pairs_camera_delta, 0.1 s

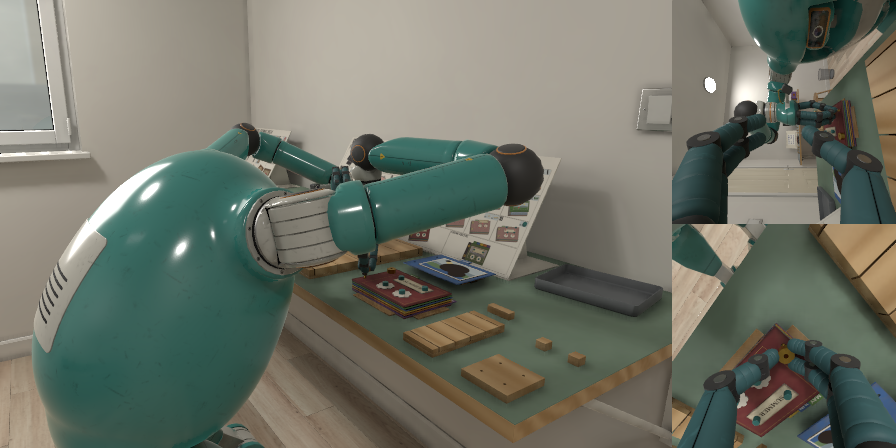R 63 86 1015, -1 97 25, 21 -24 95, 8, tips 0 -13 145, 12 12 147, -12 12 147. L 16 -77 1179, 1 21 -98, 9 97 21, 39, tips 0 29 146, 12 -28 146, -12 -28 147. Base. Camera 378, 0 -97 -24

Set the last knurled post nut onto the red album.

R: position x=+0 y=+1 z=+0 grip=-8 thumb thumb_x=+0 thumb_y=+7 thumb_z=-2 index index_x=+0 index_y=-7 index_z=-2 middle middle_x=+0 middle_y=-6 middle_z=-2 | L: position x=+0 y=+0 z=+0 rotation rx=-0.1 ry=+0.0 rz=+0.1 grip=-1 thumb thumb_x=+0 thumb_y=+0 thumb_z=+0 index index_x=+0 index_y=+0 index_z=+0 middle middle_x=+0 middle_y=+0 middle_z=+0 | base forward=+0 left=+0 turn_left=+0.0
